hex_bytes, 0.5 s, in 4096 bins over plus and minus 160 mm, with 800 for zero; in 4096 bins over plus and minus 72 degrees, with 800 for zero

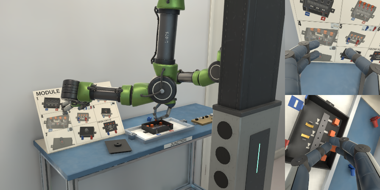R 85 509 1542, -52 85 -10, -81 -45 38, 0, tips 0 -10 145, 12 2 144, -12 12 148. L -313 375 1251, -47 58 67, 82 0 57, 50, tips 0 34 146, 12 -33 146, -12 -33 147. Base. Camera 1434, 0 24 97, 100 0 0

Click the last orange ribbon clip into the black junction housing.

7B27828F77FE7FD7EBFFF8007ED8108008008008008008008008008008008008009A8800800800800800800800800800800800800
